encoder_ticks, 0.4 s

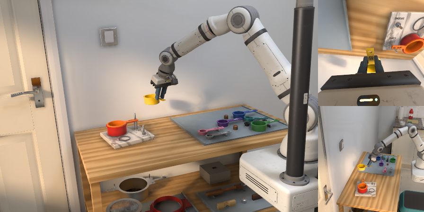R joints -33 29 89 -14 38 29, 630 337 176, 42 10 -90, -23 97 0, 19. Torso joints 404. Base. Camera -833 854 571, 91 -32 -27, -34 -94 -6
1667,2383,3066,1888,2479,2382,19,404,0,0,2048

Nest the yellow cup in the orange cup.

1673,2407,3028,2025,2469,2088,11,404,0,0,2048
